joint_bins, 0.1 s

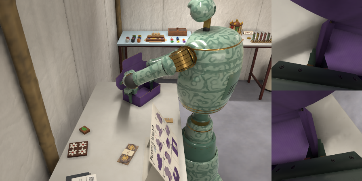R joints 61 13 -86 62 88 -86 75, 492 -86 27, 0 0 -100, 5 -100 0, 8. L joints 60 26 -86 72 88 -84 76, 486 164 26, 0 0 -100, 4 -100 0, 8. Torso joints 419. Base. Camera -538 1195 982, 59 -62 -51, -74 -68 -3

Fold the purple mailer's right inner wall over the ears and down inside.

129 125 130 118 129 129 118 10 129 124 129 121 129 128 127 10 128 128 128 128
